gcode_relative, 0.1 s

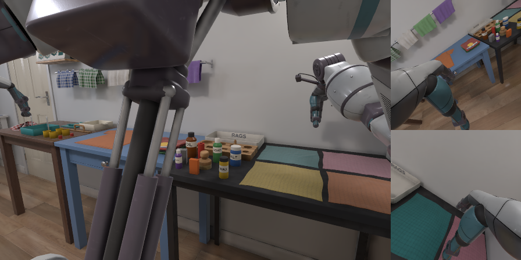R 812 -204 958, -1 -1 -100, 100 0 -1, 119, tips 21 -14 152, 30 130 154, 6 130 155. L 70 732 1034, 1 0 -100, -100 0 -1, 119, tips 21 14 152, 30 -130 154, 6 -130 154. Base. Camera -241 -165 1120, 86 46 -21, 47 -88 -1

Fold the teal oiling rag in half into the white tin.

T1 G91 G1 X0.3 Y0.7 Z-1.1
T1 M100 (thumb) 0.1 1.9 1.0
T1 M100 (index) 0.0 -1.9 1.0
T1 M100 (middle) 0.1 -3.0 0.0
T2 G91 G1 X6.7 Y-2.1 Z-1.0 A0.0 B0.0 C0.5 S119.0
T2 M100 (thumb) 0.0 -1.9 1.0
T2 M100 (index) 0.0 1.9 1.0
T2 M100 (middle) 0.0 2.9 0.0
